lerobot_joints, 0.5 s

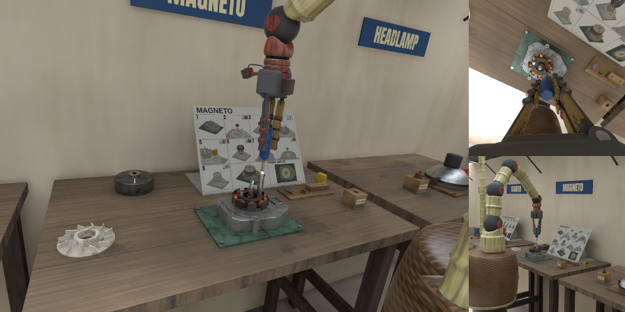R joints -44 7 24 98 0 51 172, 412 369 226, 0 0 -100, 80 -60 0, 25. Torso joints 265. Base. Camera -292 526 405, 95 -10 -30, -8 -99 10
{"j1.pos": -44.1, "j2.pos": 6.9, "j3.pos": 24.3, "j4.pos": 97.8, "j5.pos": -0.3, "j6.pos": 50.7, "j7.pos": 171.5, "grip.pos": 19, "t1.pos": 265.5, "forward.pos": 0.0, "left.pos": 0.0, "turn_left.pos": 0.0}

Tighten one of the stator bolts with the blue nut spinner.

{"j1.pos": -43.9, "j2.pos": 6.7, "j3.pos": 24.4, "j4.pos": 98.0, "j5.pos": 0.1, "j6.pos": 50.2, "j7.pos": 171.1, "grip.pos": 34, "t1.pos": 265.5, "forward.pos": 0.1, "left.pos": -0.2, "turn_left.pos": 0.0}
